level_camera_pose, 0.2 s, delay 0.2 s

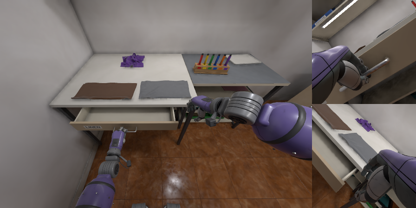R 174 399 285, -4 99 9, -34 -10 94, 40, tips 15 20 124, 21 74 125, 4 74 125, -12 75 122. L -197 612 299, 0 70 71, 0 71 -70, 0, tips 16 -45 122, 25 -53 125, 6 -50 124, -10 -43 56. Base. Head 0 49. Camera 1327, 0 75 66, 100 0 0
R543600321496599509466490594040t500500500i500500500m500500500r500500500 L451653325500570571500571430000t500500500i500500500m500500500r500500500 B500500500 E500500

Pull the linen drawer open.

R543600321496599510466490594040 L451652318500570572500572430000t506463475i493524487m499518488
